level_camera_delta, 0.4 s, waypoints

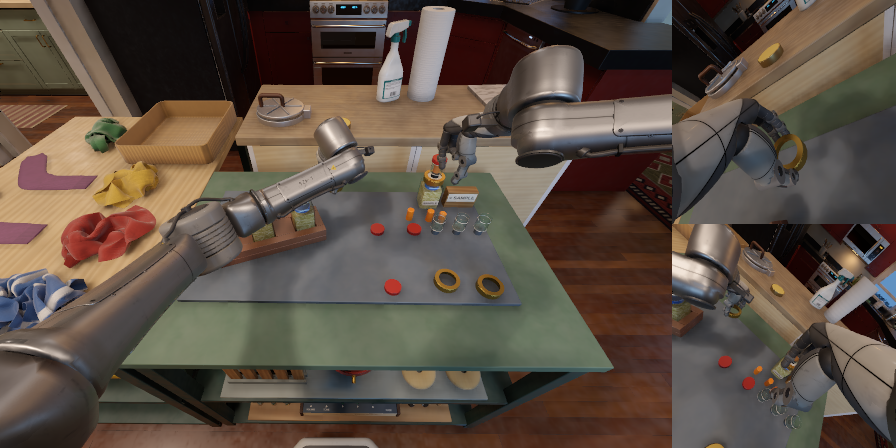R 237 344 488, 0 100 0, -19 0 98, 22, tips 14 24 134, 17 77 135, 7 47 80, -11 43 71. L -9 518 675, 0 100 0, 19 0 -98, 51, tips 13 -17 134, 26 -85 135, 7 -84 135, -11 -45 62. Base. Head 0 46. Camera 599, 0 72 69, 100 0 0

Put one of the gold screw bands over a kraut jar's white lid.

R500500500501500500499t500501501i500499500m500500500r500500500 L495496496500500500486t501480497i499511499m500509498r500498499 B500501500 E503500
